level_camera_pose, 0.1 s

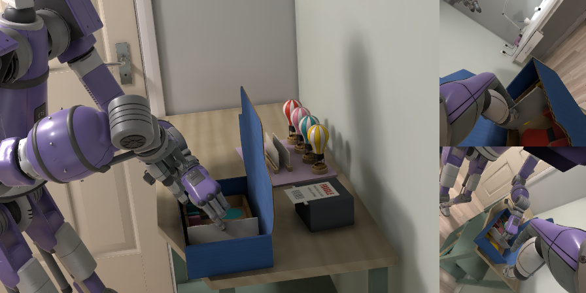R -120 545 1102, 42 91 6, -14 0 99, 18, tips 15 24 125, 15 70 126, 6 43 74, -10 40 66. L -62 742 1315, 46 88 -9, -31 25 91, 0, tips 14 -42 124, 17 -53 126, 6 -45 63, -10 -43 55. Base. Camera 815, -3 39 92, 100 9 0
R470636525542591506486500599018t500500500i500500500m500500500r500500500 L484685579546588491469525591000t500500500i500500500m500500500r500500500 B500500500

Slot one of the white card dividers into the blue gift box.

R470636525542591506486500599017m500499500 L484687579t509474487i505528485
